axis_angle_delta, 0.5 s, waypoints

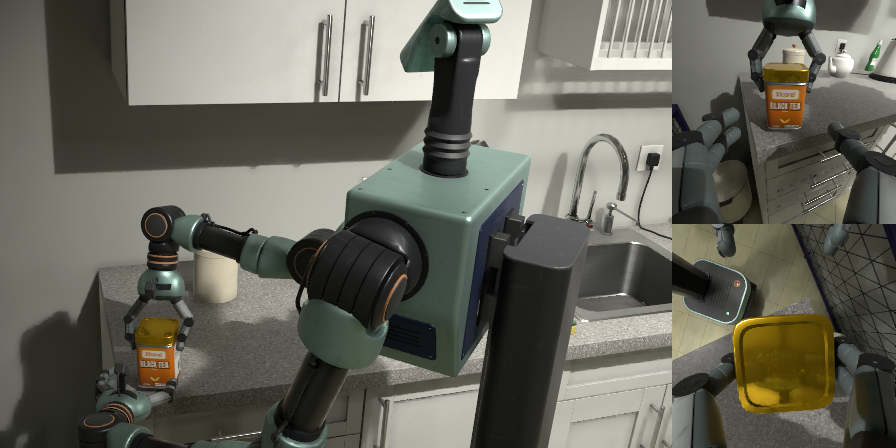R 610 -77 97, -11 25 -96, 92 39 0, 67, tips 0 -42 145, 12 42 146, -12 42 146. L 564 37 86, 38 -91 -17, -92 -39 0, 98, tips 0 58 145, 12 -57 147, -12 -57 147. Camera -265 1072 950, 38 -84 -38, -90 -43 7

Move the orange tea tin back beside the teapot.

right position: 0.2 -10.6 3.1; rotation: 0.27 0.53 -0.80 0.6; gripper: 5.2; thumb: 0.0 3.4 -0.9; index: 0.0 -3.0 -0.6; middle: 0.0 -3.1 -0.6
left position: 0.0 0.0 0.0; rotation: 0.95 -0.26 0.19 0.1; gripper: 9.8; thumb: 0.0 0.0 0.0; index: 0.0 0.0 0.0; middle: 0.0 0.0 0.0
